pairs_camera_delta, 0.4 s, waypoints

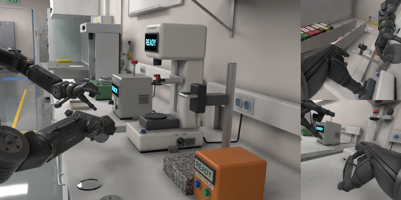R -174 114 1088, -22 57 79, 69 -49 54, 45, tips 13 0 104, 13 79 106, 5 37 57, -8 35 51, -18 34 46. L -209 4 1194, 81 56 -16, -28 62 73, 61, tips 13 10 103, 13 -89 104, 5 -37 63, -8 -34 55, -18 -33 50. Camera 408, 3 -98 -19

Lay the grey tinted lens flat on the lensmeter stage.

R: position x=+3 y=-5 z=-11 rotation rx=+10.6 ry=+2.3 rz=+16.2 grip=-15 thumb thumb_x=+0 thumb_y=+5 thumb_z=+0 index index_x=+0 index_y=-5 index_z=+1 middle middle_x=+0 middle_y=+0 middle_z=+1 ring ring_x=+0 ring_y=-1 ring_z=+1 little little_x=+0 little_y=+0 little_z=+0 | L: position x=+3 y=+12 z=-25 grip=-1 thumb thumb_x=+0 thumb_y=+0 thumb_z=+0 index index_x=+0 index_y=+0 index_z=+1 ring ring_x=+0 ring_y=+0 ring_z=+0 little little_x=+0 little_y=+0 little_z=+0
